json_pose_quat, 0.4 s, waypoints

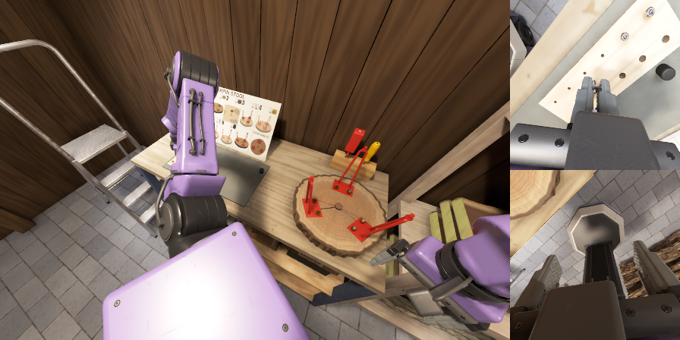R 356 -43 277, 0 0 -100, 0 -100 0, 94. L 117 720 82, -7 3 -100, 44 90 0, 9. Base. Head 58 49. Camera 91 67 666, 35 56 -75, 85 -53 0
{"right": {"position": [0.356, -0.043, 0.277], "rotation": [0.001, 1.000, -0.001, 0.000], "gripper": 0.094}, "left": {"position": [0.117, 0.720, 0.082], "rotation": [0.036, -0.226, -0.973, -0.008], "gripper": 0.009}, "base": [0.000, 0.000, 0.000], "head": [1.013, 0.854]}

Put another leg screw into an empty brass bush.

{"right": {"position": [0.356, -0.044, 0.277], "rotation": [0.000, 1.000, -0.001, 0.000]}, "left": {"position": [0.243, 0.621, 0.111], "rotation": [0.022, -0.473, -0.881, -0.003], "gripper": 0.000}}
